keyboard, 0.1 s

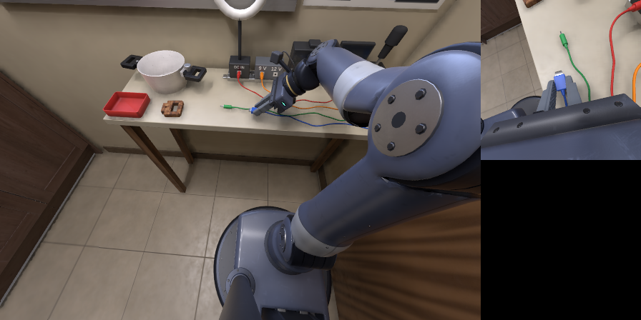R 59 386 427, -64 75 14, 21 0 98, 20. Base. Camera 1228, 0 86 51, 100 0 0

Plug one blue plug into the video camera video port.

> d2 r4 w9 e4 x20
